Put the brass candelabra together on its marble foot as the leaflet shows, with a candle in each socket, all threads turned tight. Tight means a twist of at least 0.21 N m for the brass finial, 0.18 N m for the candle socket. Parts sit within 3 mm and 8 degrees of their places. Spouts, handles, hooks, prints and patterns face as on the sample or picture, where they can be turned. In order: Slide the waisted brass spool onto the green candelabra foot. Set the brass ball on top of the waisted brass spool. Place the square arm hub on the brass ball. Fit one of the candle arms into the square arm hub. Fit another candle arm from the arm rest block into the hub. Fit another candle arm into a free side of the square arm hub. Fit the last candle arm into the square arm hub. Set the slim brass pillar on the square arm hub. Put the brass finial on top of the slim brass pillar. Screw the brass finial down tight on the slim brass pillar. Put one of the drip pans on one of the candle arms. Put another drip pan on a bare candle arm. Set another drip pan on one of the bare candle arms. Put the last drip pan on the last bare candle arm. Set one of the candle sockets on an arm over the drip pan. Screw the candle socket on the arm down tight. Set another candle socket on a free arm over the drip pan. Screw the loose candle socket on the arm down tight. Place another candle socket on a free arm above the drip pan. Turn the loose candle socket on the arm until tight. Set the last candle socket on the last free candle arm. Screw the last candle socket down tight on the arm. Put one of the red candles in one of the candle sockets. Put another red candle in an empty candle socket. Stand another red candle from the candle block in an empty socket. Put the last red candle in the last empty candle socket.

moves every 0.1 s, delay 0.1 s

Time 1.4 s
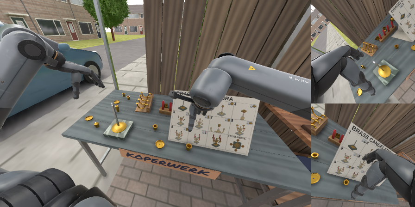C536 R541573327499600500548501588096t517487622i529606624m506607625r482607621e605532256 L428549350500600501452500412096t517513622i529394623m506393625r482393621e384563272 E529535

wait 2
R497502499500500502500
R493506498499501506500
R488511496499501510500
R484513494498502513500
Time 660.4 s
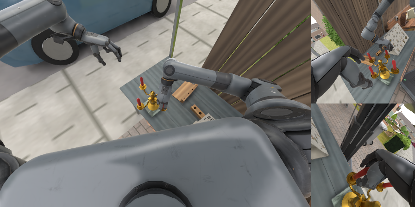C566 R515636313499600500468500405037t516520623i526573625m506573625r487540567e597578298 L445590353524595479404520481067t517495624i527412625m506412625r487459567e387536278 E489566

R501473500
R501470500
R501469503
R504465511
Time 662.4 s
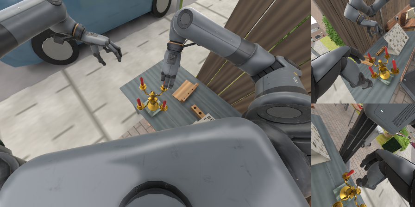C566 R519599325499600501468500405037t516520623i526574625m506573625r487540567e598563306 L445591353524595479404520481067t517495624i527412625m506412625r487459567e387536278 E489566

done
